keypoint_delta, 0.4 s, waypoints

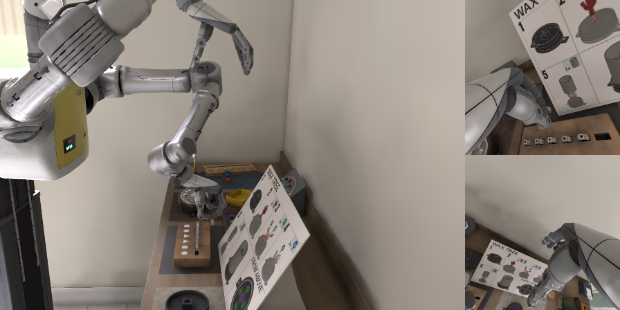R -27 110 995, 0 100 0, 100 0 -6, 104, tips 9 -10 133, 25 112 135, 7 113 135, -11 113 131. L -49 569 1147, 13 99 -3, -93 11 -36, 0, tips 18 -42 123, 19 -59 124, 7 -47 77, -11 -44 68. Base. Camera 1468, 1 31 95, 100 -2 0

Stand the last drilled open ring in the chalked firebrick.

R500500500500500500500500500 L471510429497500495499500489t500497499i500503499m500500499r500499499 B500500500
